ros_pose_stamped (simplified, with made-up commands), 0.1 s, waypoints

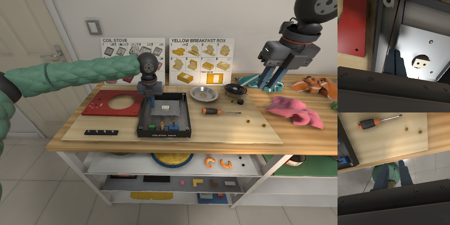R 528 -302 264, 14 0 -99, 0 -100 0, 23. L 679 94 58, 0 0 -100, 0 -100 0, 1. Base. Camera 146 -1 475, 75 1 -66, 2 -100 0
right_pose: {position: {x: 0.5281, y: -0.3015, z: 0.2640}, orientation: {x: -0.997, y: 0.000, z: -0.071, w: 0.001}}
right_gripper: {position: 0.0228}
left_pose: {position: {x: 0.6794, y: 0.0939, z: 0.0580}, orientation: {x: 1.000, y: 0.001, z: 0.001, w: 0.001}}
left_gripper: {position: 0.0010}
base: {forward: 0.0000, left: 0.0000, turn_left: 0.000}

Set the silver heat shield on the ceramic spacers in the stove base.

right_pose: {position: {x: 0.5280, y: -0.3012, z: 0.2642}, orientation: {x: -0.997, y: 0.000, z: -0.071, w: 0.001}}
left_pose: {position: {x: 0.6793, y: 0.0940, z: 0.0527}, orientation: {x: 1.000, y: 0.000, z: 0.002, w: -0.002}}
left_gripper: {position: 0.0000}
base: {forward: 0.0000, left: 0.0001, turn_left: 0.001}
